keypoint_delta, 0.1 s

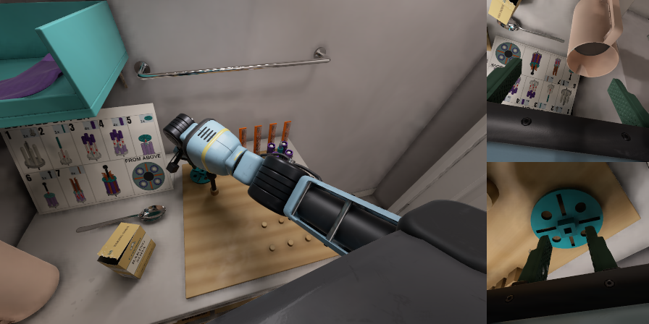R -155 508 477, 7 97 25, -96 0 29, 44. L -421 199 36, -16 90 39, -93 -1 -37, 110. Base. Camera 560, 0 71 70, 100 0 0

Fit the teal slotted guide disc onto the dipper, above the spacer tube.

R499514499 L500500500 B500500500
